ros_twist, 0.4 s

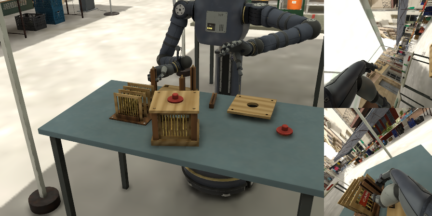R 521 -181 125, 96 9 -26, 8 -100 -4, 19, tips 15 28 125, 24 61 126, 6 63 125, -10 43 56, -22 42 51. L 712 299 333, 90 20 -40, -44 52 -73, 96, tips 15 12 123, 21 -106 124, 4 -106 125, -13 -107 122, -28 -104 102. Base. Camera 1951 721 783, -77 -46 -44, -50 87 -5

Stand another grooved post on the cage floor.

right_twist: {linear: {x: 0.000, y: -0.004, z: -0.020}, angular: {x: 0.02, y: 0.01, z: 0.00}}
right_gripper: {position: 0.004}
right_thumb: {thumb_x: 0.000, thumb_y: 0.000, thumb_z: 0.000}
right_index: {index_x: 0.000, index_y: 0.000, index_z: 0.000}
right_middle: {middle_x: 0.000, middle_y: 0.000, middle_z: 0.000}
right_ring: {ring_x: 0.000, ring_y: 0.000, ring_z: 0.000}
right_little: {little_x: 0.000, little_y: 0.000, little_z: 0.000}
left_twist: {linear: {x: 0.000, y: 0.000, z: 0.000}, angular: {x: 0.00, y: 0.00, z: 0.00}}
left_gripper: {position: 0.096}
left_thumb: {thumb_x: 0.000, thumb_y: 0.000, thumb_z: 0.000}
left_index: {index_x: 0.000, index_y: 0.000, index_z: 0.000}
left_middle: {middle_x: 0.000, middle_y: 0.000, middle_z: 0.000}
left_ring: {ring_x: 0.000, ring_y: 0.000, ring_z: 0.000}
left_little: {little_x: 0.000, little_y: 0.000, little_z: 0.000}
cmd_vel: {linear: {x: 0.000, y: 0.000}, angular: {z: 0.000}}
